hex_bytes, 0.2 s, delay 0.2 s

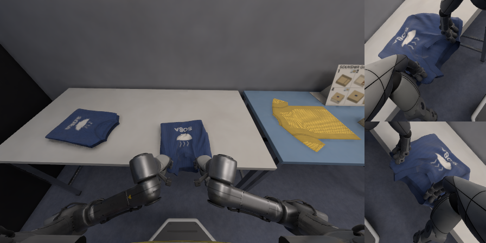R 91 611 232, 5 98 -17, -31 18 94, 78, tips 11 4 134, 25 98 135, 7 98 135, -12 98 131. L -83 610 234, -6 98 -16, -34 -17 -93, 78, tips 11 -4 134, 25 -98 136, 7 -98 135, -12 -99 132. Base. Head 0 46. Camera 645, 0 72 69, 100 0 0

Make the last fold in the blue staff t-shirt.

7DE80A7FB80280681C4098008008008008008008008008008008008007827DE7FE7FF8087D341B800800800800800800800800800800800800800800800800800
